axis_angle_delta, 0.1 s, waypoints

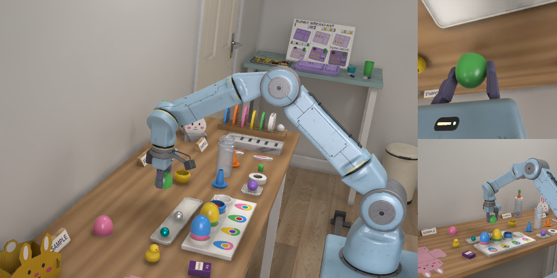R 667 18 72, 0 -1 -100, 2 100 -1, 51. Base. Camera 209 1391 750, 22 -91 -34, -96 -27 10

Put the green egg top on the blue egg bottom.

position: -5.1 0.7 1.4; rotation: 0.66 0.48 -0.57 0.7; gripper: 5.1
base: 0.0 0.0 0.0
